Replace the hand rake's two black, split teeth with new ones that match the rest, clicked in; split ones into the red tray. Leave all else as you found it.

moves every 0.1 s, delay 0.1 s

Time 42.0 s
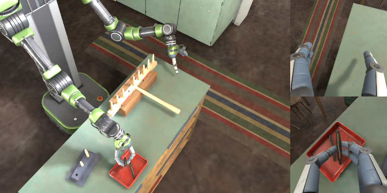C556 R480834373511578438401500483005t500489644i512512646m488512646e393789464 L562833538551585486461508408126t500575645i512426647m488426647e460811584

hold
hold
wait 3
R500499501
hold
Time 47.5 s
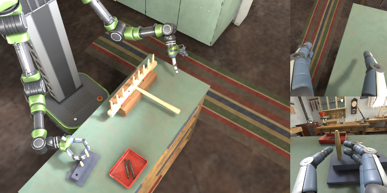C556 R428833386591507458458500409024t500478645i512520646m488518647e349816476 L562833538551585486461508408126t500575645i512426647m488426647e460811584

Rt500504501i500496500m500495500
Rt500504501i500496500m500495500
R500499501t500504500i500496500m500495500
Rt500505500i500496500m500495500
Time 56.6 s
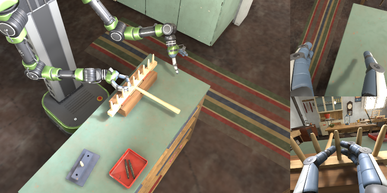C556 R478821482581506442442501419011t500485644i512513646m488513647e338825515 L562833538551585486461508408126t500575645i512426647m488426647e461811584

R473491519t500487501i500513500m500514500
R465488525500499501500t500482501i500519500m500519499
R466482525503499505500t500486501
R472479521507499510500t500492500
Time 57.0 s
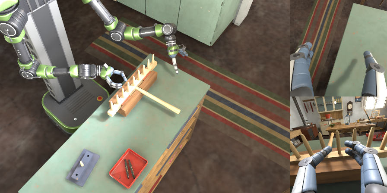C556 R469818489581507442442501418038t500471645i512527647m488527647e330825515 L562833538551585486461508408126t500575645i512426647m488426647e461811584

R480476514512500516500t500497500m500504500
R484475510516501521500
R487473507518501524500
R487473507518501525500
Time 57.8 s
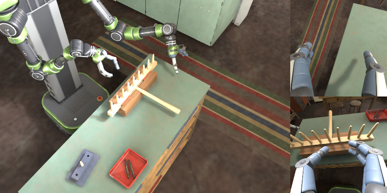C556 R458802497564562455442500418049t500466645i512533646m488533647e345825514 L562833538551585486461508408126t500575645i512426647m488426647e461811584

R494490503
R496495501
R497498500501500501500
R498499500
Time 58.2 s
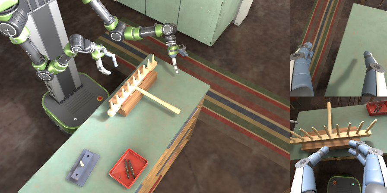C556 R457799498558570459442500418049t500466645i512533646m488533647e356824513 L562833538551585486461508408126t500575645i512426647m488426647e461811584

hold
hold
hold
hold
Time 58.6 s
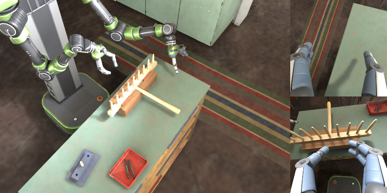C556 R456799498558570459442500418049t500466645i512533646m488533647e356824513 L562833538551585486461508408126t500575645i512426647m488426647e461811584

hold
hold
hold
hold
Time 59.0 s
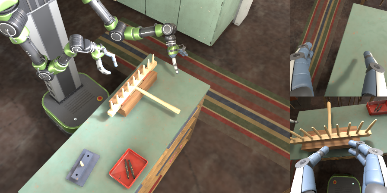C556 R456799498558570459442500418049t500466645i512533646m488533647e356824513 L562833538551585486461508408126t500575645i512426647m488426647e461811584

done
